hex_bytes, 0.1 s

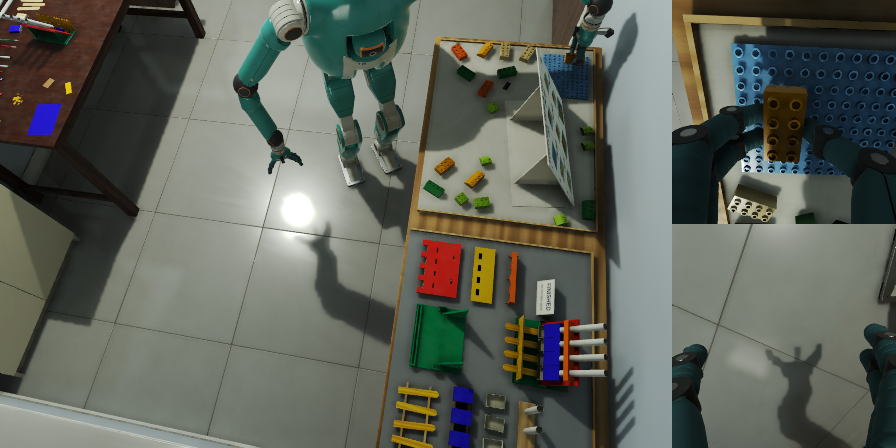R -435 1964 1175, -1 100 0, 95 1 32, 126, tips 0 -75 146, 12 74 147, -12 74 147. L 704 1462 1261, 1 100 0, -20 0 -98, 25, tips 0 21 145, 12 -21 146, -12 -21 146. Base. Camera 2304, -9 91 41, 99 10 0

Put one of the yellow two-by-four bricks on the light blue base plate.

8008008008008008000008008008008008008008008008007FE7F185A80E7F27F2EB9800800800800800800800800800800800800
